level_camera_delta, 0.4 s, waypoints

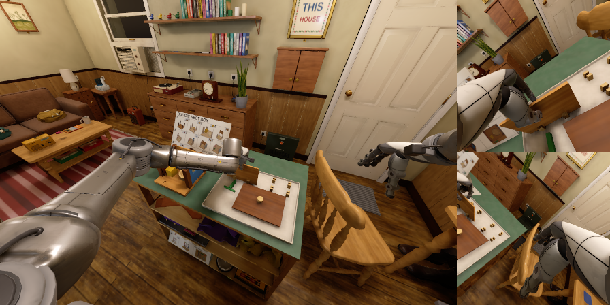R 431 330 314, 0 100 0, 20 0 98, 104, tips 9 -10 133, 25 112 135, 7 113 135, -11 113 131. L 77 553 607, 4 100 8, -39 9 -92, 12, tips 15 -31 134, 16 -70 135, 7 -47 79, -11 -44 71. Base. Head 11 37. Camera 675, 0 61 79, 100 0 0

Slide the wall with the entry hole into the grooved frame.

R500500500500500500500 L499500501500500500501t500501500i500500500m500500500r500500500 B500500500 E499500
